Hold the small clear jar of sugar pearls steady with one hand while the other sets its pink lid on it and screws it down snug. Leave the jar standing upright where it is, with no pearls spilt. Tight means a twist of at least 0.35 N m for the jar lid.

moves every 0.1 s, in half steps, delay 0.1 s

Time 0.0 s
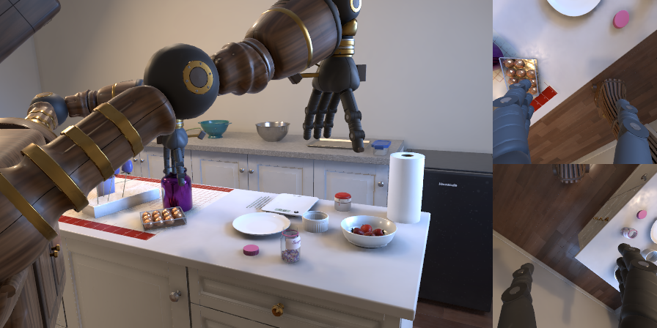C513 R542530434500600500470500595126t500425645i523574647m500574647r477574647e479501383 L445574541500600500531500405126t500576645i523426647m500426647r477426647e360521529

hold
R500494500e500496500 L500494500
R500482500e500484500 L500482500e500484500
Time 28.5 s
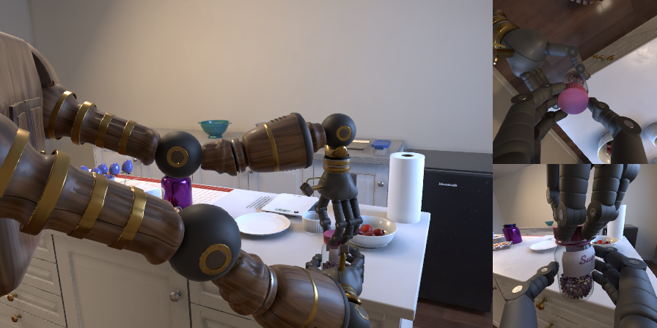C513 R548606458511498599599500489047t500468645i523533647m500532647r477532646e485551368 L548590459498600498463501593040t500527645i523478646m500469647r477483645e464539450

R500498502 L502500502498570500500
L502500500498560500500
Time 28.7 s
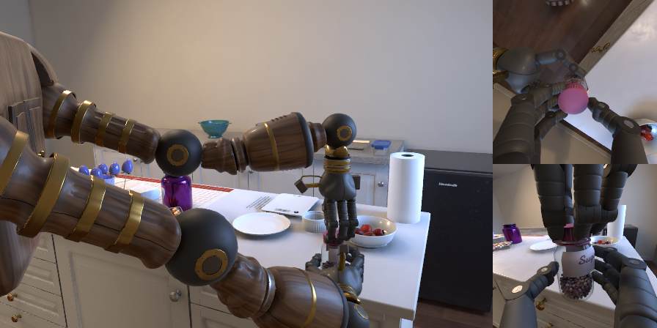C513 R548606458511498599599500489047t500467645i523533647m500532646r477532646e484552368 L548590460498600498492502600040t500527645i523477646m500469647r477483645e464538450

L500500498500552498500
L498498496500542498500
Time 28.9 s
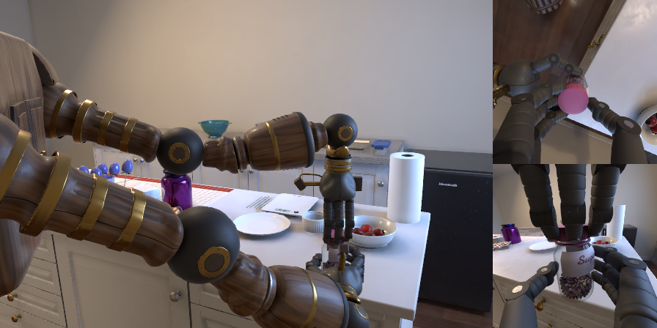C513 R548606459512498599599500488047t500467645i523532646m500532646r477531646e484552368 L548590460498600498513502599040t500527645i523477646m500469647r477483645e465537450

L498498496500530500500m500521494r500506497
L500498498500518500500
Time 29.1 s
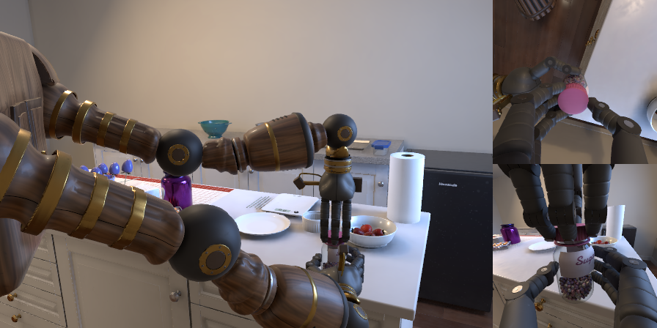C513 R548606459512498599599500488047t500467645i523531646m500531646r477531646e485551368 L548590459498600498526503597040t500527645i523477646m500469647r477484645e464538450

hold
hold
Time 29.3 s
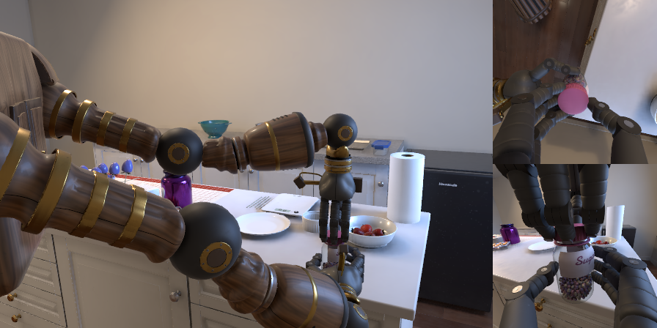C513 R548606458512498599599499488047t500467645i523531646m500531646r477531646e485551368 L548590459498600498529503596040t500527645i523477646m500469647r477483644e465538450

hold
hold
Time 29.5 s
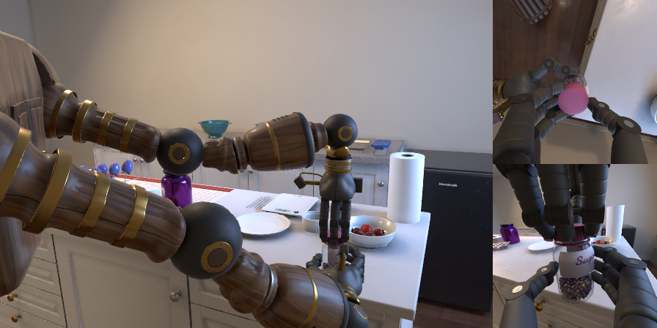C513 R548606459512498599599500488047t500467645i523531646m500531646r477531646e485550368 L548590459498600498529503596040t500527645i523477646m500469647r477483644e465538450

hold
hold
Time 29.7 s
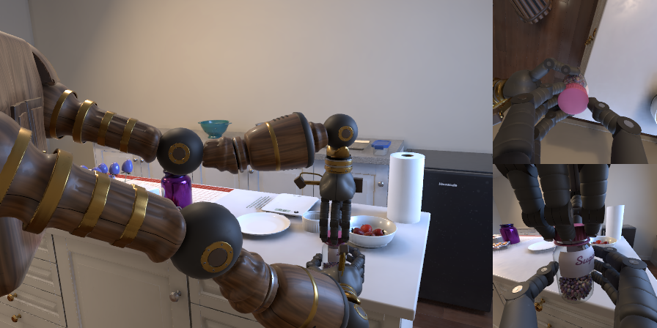C513 R548606459512498599599500488047t500467645i523531646m500531646r477531646e485550368 L549590460498600498529503596040t500527645i523477646m500469647r477483644e465538450

R496494496 L498498502
hold
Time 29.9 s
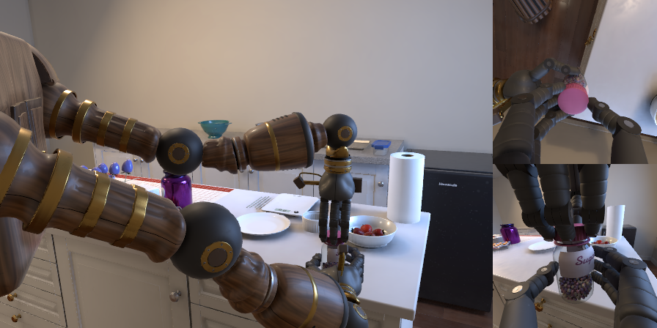C513 R548606459512498599599500488047t500467645i523531646m500531646r477531646e485550369 L548590460498600498529503596040t500527645i523477646m500469647r477483644e464538450

hold
Rt500528490i500486497r500486497
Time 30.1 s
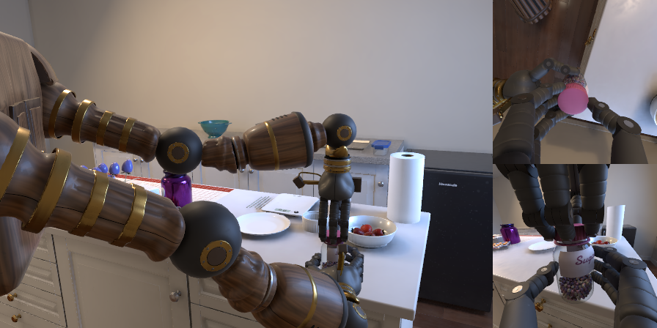C513 R548606459512498599599499488047t500467645i523531646m500531646r477531646e485550369 L548590460498600498529503596040t500526645i523477646m500469647r477483644e464537450

Rt500514497i500493499m500493499r500493499
R498496496t500499500i500500501m500500501r500500501 L500498498
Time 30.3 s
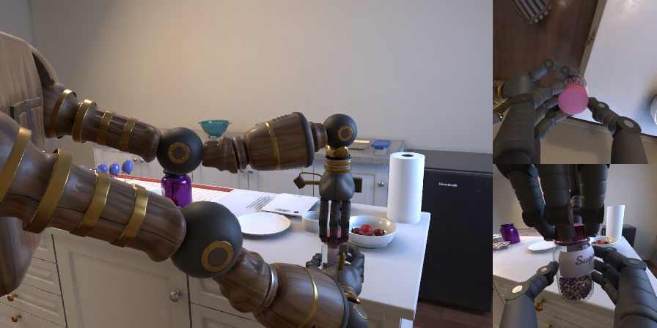C513 R548606459512498599599500488047t500467645i523532646m500531646r477531646e485550369 L548590460498600498529503596040t500526645i523477646m500469647r477483644e465537450

Rt500499500i500502500m500502500r500502500
R496498498t500498500i500503500m500503500r500503500
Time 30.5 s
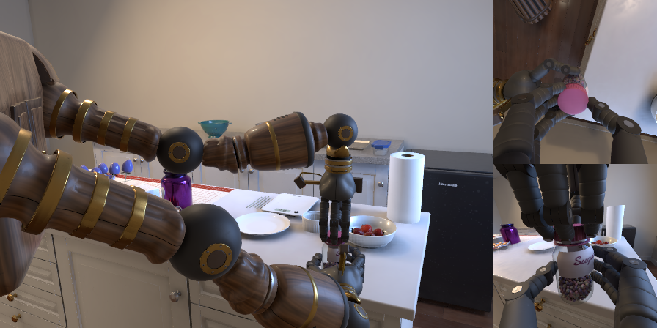C513 R548606459512498599599500488050t500465645i523532647m500532647r477532647e485551368 L549590459498600497530503595040t500526645i523477646m500469647r477483644e465537450

Rt500497500i500504500m500504500r500504500 L498498504
R498500502498500500500t500492500i500508500m500509500r500508500
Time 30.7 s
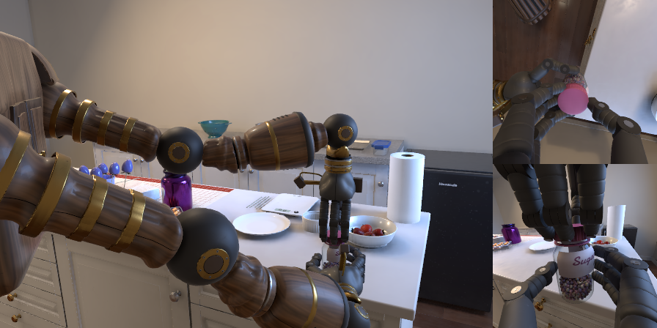C513 R548606458511498599599500489053t500464645i523534647m500534647r477534646e484552368 L548590460498600498531503595040t500526645i523478646m500469647r477482644e465537450

Rt500488499i500511500m500511500r500512500
R500500502t500490499m500509500 L500498500
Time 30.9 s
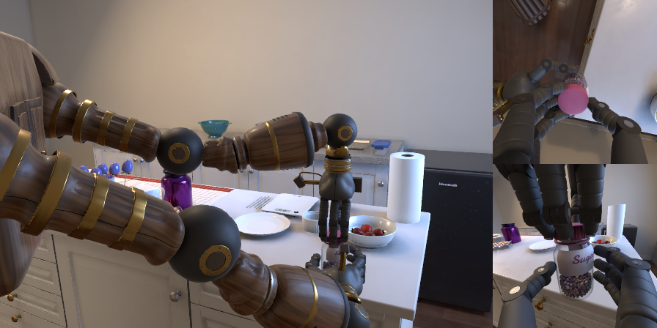C513 R548606459511499599599500489061t500460645i523539647m500539647r477538647e485551368 L548590460498600498531503595040t500526645i523478646m500469647r477482644e465537451

R500502500500500502500t500494500 L501498514500498500500
Rt500498500r500502500 L499496532502496500500
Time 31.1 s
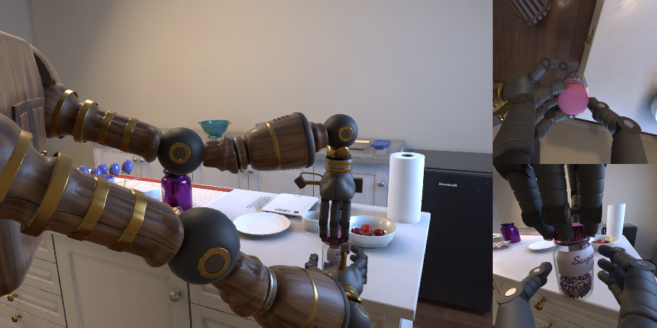C513 R548607459512499599599500488073t500454645i523544647m500544647r477545647e484552368 L549590460498600498531503595040t500526645i523478646m500469647r477482644e465537450

R498498500500502500500e508484504 L496498556500492498500
R498500504e512482505 L489504583500490498500
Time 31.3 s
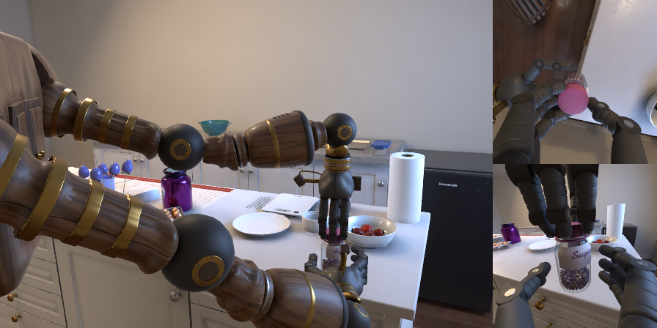C513 R548607458512499599599500488075t500452645i523545647m500545647r477546647e483554367 L549590464498600498529502596040t500526645i523478646m500469647r477482644e465536452

L478508595500490500500
R498502504 L466508596498488500500
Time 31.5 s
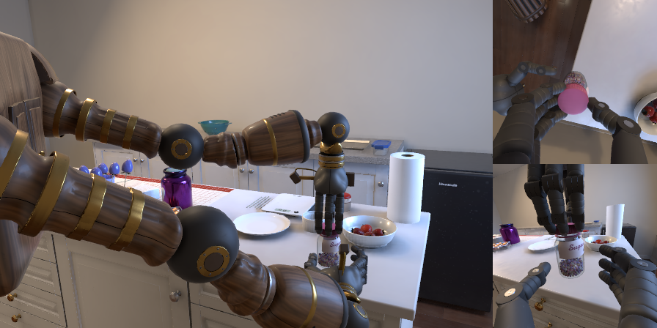C513 R548606459512499599599500488075t500452645i523545647m500545647r477546647e484552368 L547591475499600498525502597040t500526645i523478646m500469647r477482644e464536457

L456508592498488500500
L450510586500490500500
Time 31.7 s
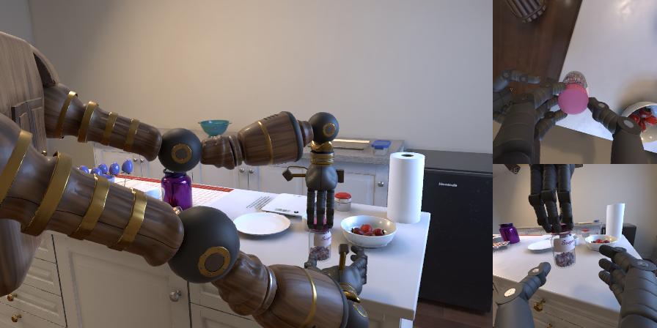C513 R548607459512499599599500488075t500452645i523545647m500546647r477546647e484552368 L543592486499600497520503598040t500526645i523478646m500469647r477482644e462539463

L449512580500490500500
R500500496 L455518576500490500500
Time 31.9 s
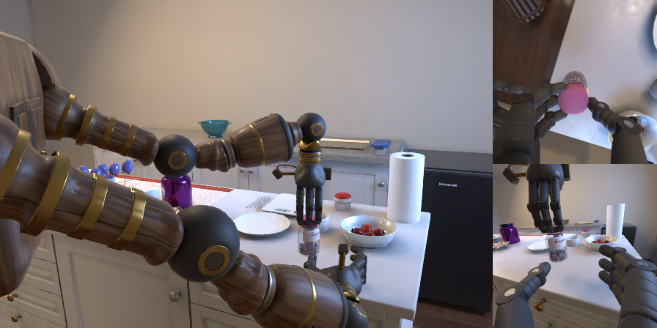C513 R548606459512499599599500488075t500452645i523545647m500546647r477546647e484552368 L537593495499600497516503599040t500526645i523478646m500469647r477482644e458544469

L463526566500492500500
R500500500 L468534551500494500500
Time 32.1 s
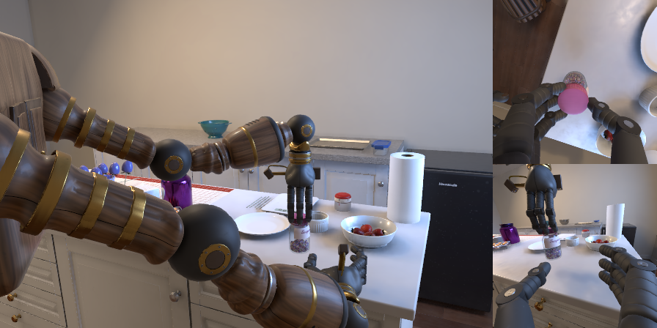C513 R548607459512499599599500488075t500452645i523545647m500546647r477546647e485551368 L532596503499600497513503599040t500526645i523478646m500469647r477482644e454547473

R500498500 L479538533
L489538516
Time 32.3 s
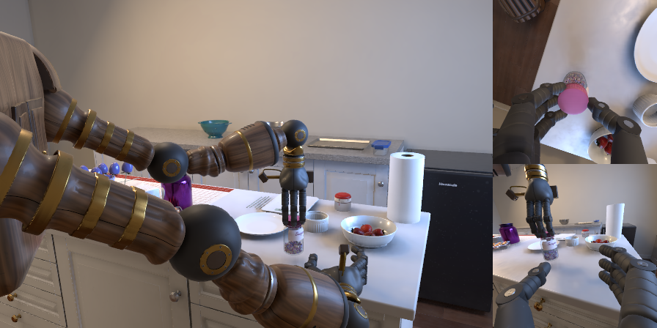C513 R548607459512499599599500488075t500452645i523545647m500546647r477546647e485551368 L529600509499600497511503599040t500526645i523478646m500469647r477482644e452550477

L492528506r500507499
R500498500 L498520500
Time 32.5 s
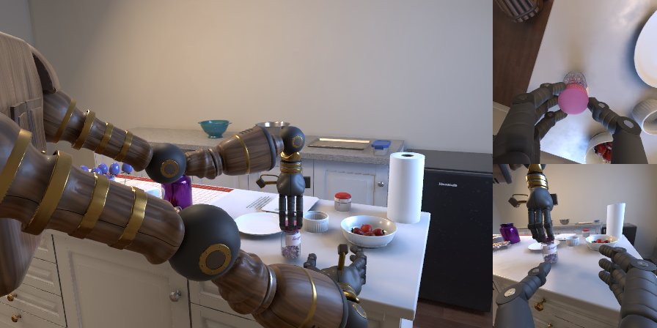C513 R548607459512499599599500488075t500452645i523545647m500546647r477546647e484551369 L528604510499600497511503599040t500526645i523478646m500469647r477482644e450550478

R500500500 L504512496
R500500498
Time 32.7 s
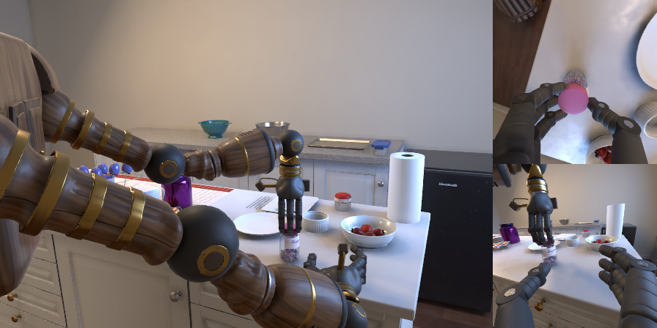C513 R548607459512499599599500488075t500452645i523545647m500546647r477546647e484552368 L528606510499600497511503599040t500526645i523478646m500469647r477482645e450551478

L500502498
hold
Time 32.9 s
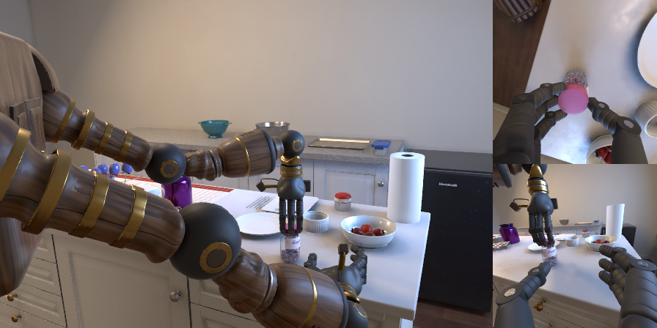C513 R548606459513499599599500487075t500452645i523545647m500546647r477546647e485551369 L529606510499600497511503599040t500526645i523478646m500469647r477482645e450550478

R500500502
hold
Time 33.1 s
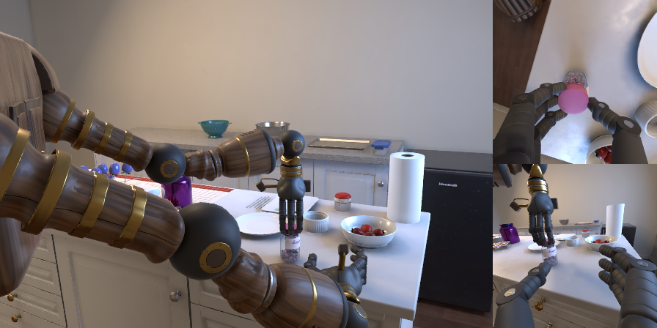C513 R548606459513499599599500487075t500452645i523545647m500546647r477546647e485551368 L529606510499600497511503599040t500526645i523478646m500469647r477482645e450550478

Lt500487496i500506498m500511498r500504499
L498500500t500501500i500501500m500501500r500501500
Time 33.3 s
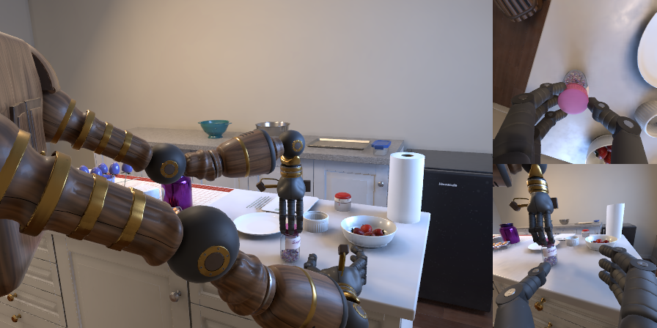C513 R548607459512499599599500488075t500452645i523545647m500546647r477546647e484552368 L529606510499600497511503599040t500527645i523478646m500469647r477482645e450550478

Lt500501500i500499500m500499500r500499500
Lt500502500i500497500m500497500r500497500
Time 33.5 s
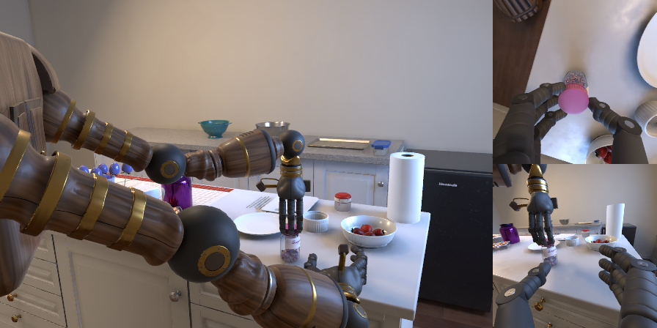C513 R548607459512499599599500488075t500452645i523545647m500546647r477546647e484552368 L528606510499600497511503599043t500529645i523477646m500468647r477482646e450551478

Lt500503500i500496500m500496500r500495500
L498500498t500507500i500489500m500492500r500486500
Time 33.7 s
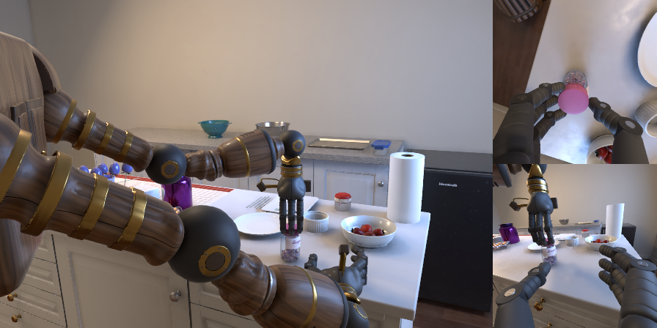C513 R548607459513499599599500487075t500452645i523545647m500546647r477546647e484552368 L529606510499600497511503599045t500529645i523476646m500466647r477480646e450551478

R498498500 Lt500516500i500480500m500485500r500475500
R500500502 L500500502t500513500i500483500m500490500r500480501
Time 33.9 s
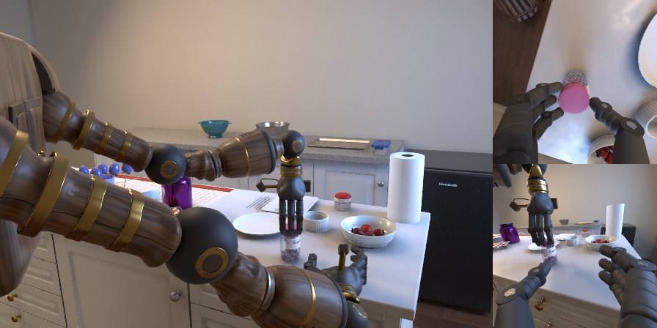C513 R548607459513499599599500487075t500452645i523545647m500546647r477546647e484552368 L528606510499600497511503599054t500533645i523470646m500462647r477473646e450551478

L500494502i500490500m500496500r500489501
R498500500 L498482500i500497500m500502499
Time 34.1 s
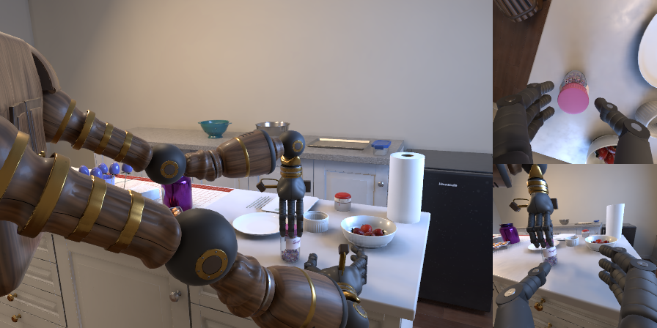C513 R548607459512499599599500488075t500452645i523545647m500546647r477546647e484553368 L529606510499600497511503599070t500542645i523458646m500454647r477458646e450551478

L498468500
L498456498m500502500
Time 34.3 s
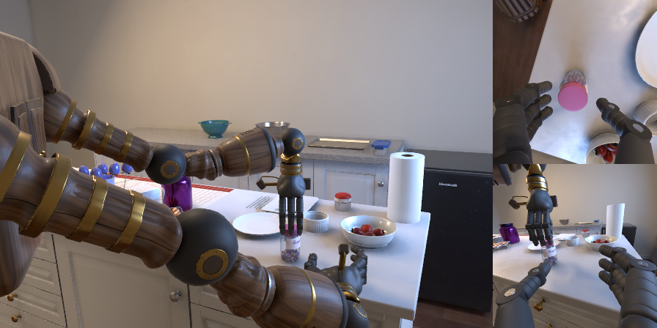C513 R548607459512499599599500488075t500452645i523545647m500546647r477546647e484553368 L528604510499600497511503599070t500544645i523457646m500456647r477457647e450551478

L500446498
L502442498
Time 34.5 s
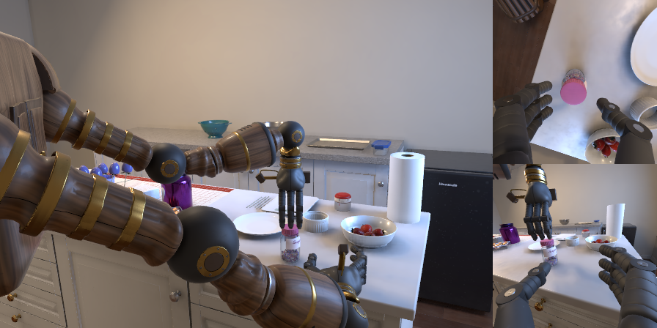C513 R548607459512499599599500488075t500452645i523545647m500546647r477546647e484552368 L528598510499600497511503599070t500544645i523457646m500457646r477457647e450550478

L502448498
L500460500
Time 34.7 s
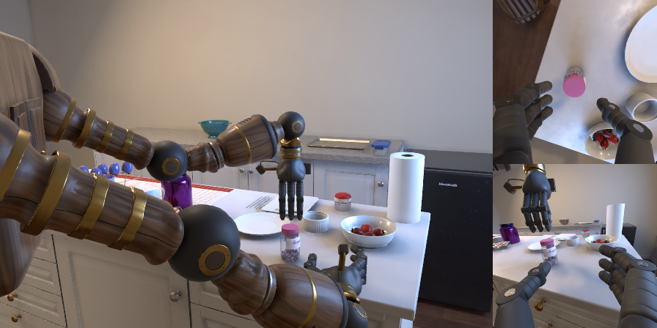C513 R548607459512499599599500488075t500452645i523545647m500546647r477546647e484551368 L529592510499600497511503599069t500544645i523457646m500457647r477457647e451549479

L498476500
R498498500 L496488500
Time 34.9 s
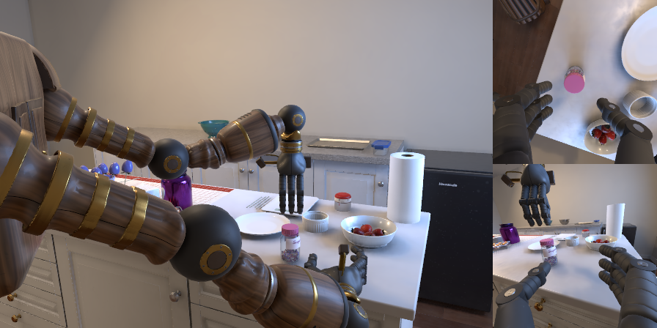C513 R548607459512499599599500488075t500452645i523545647m500546647r477546647e485551369 L529589510499600497511503599069t500544645i523457646m500457647r477457647e452548479

hold
L502500498
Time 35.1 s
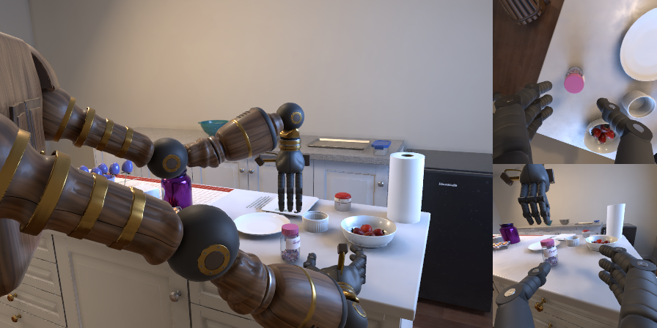C513 R548607459512499599599500488075t500452645i523545647m500546647r477546647e484551369 L528588510499600497511503599069t500544645i523457646m500457647r477457647e451547479

L504500498
R502500498
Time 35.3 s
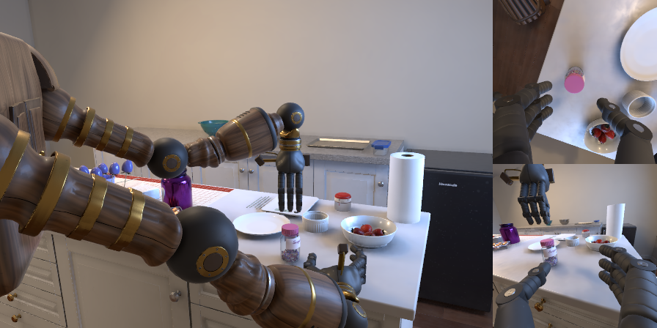C513 R548607459512499599599500488075t500452645i523545647m500546647r477546647e484552368 L528588510499600497511503599069t500544645i523457646m500457647r477457647e452547479

R498498498
hold
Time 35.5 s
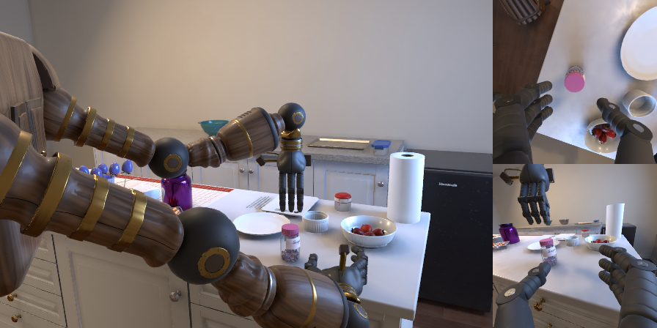C513 R549607459513499599599500487075t500452645i523545647m500546647r477546647e484552368 L529588510499600497511503599069t500544645i523457646m500457647r477457647e452547479

hold
L498500500
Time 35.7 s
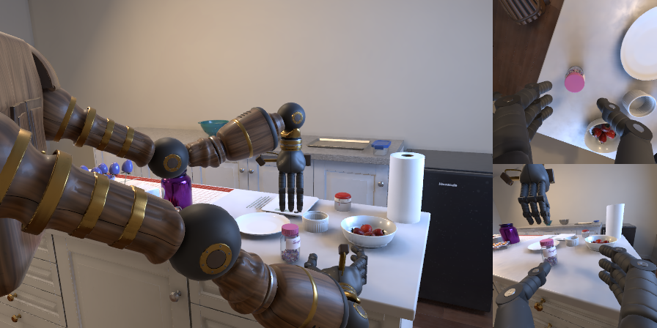C513 R548606459513499599599500487075t500452645i523545647m500546647r477546647e485551368 L529588510499600497511503599069t500544645i523457646m500457647r477457647e452547479

hold
R498498500
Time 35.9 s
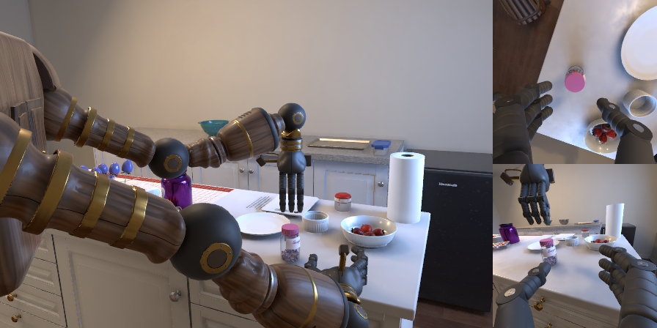C513 R548607459513499599599500487075t500452645i523545647m500546647r477546647e485551368 L529588510499600497511503599069t500544645i523457646m500457647r477457647e452547479

L498498500
R498498504 L498500502
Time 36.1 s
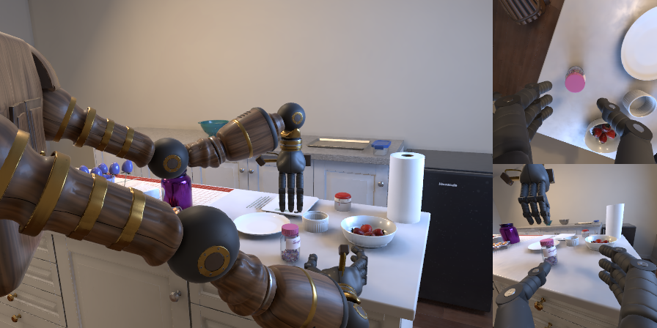C513 R548607458512499599599500488075t500452645i523545647m500546647r477546647e484552368 L528588510499600497511503599069t500544645i523457646m500457647r477457647e452547479

hold
hold
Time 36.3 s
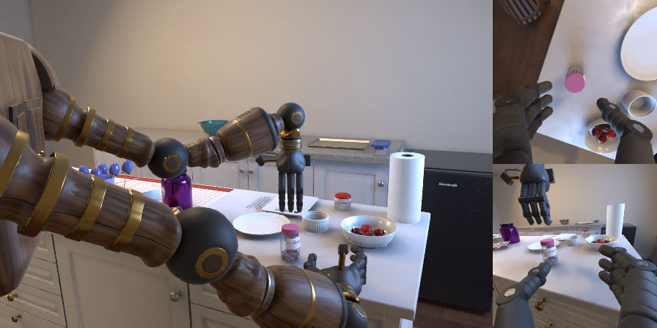C513 R548606459512499599599500488075t500452645i523545647m500546647r477546647e484552368 L528588510499600497511503599069t500544645i523457646m500457647r477457647e452547479

hold
hold
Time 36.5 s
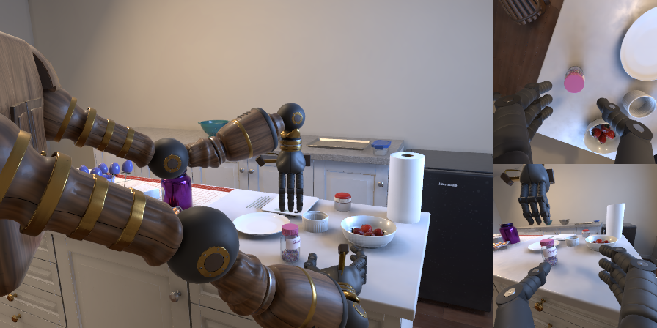C513 R548607459512499599599500488075t500452645i523545647m500546647r477546647e484552368 L528588510499600497511503599069t500544645i523457646m500457647r477457647e452548479

hold
